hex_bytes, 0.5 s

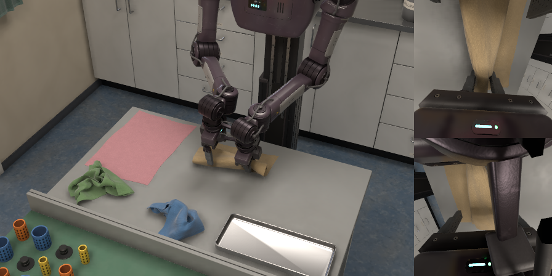R 18 1165 1410, 8 98 19, -41 21 -89, 100. L 131 1204 1376, 14 94 31, 39 -34 85, 31. Base. Camera 2069, -1 62 78, 100 1 0

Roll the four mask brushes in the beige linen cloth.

80584599380A81B7DE29F800800800800800800BD9800800800
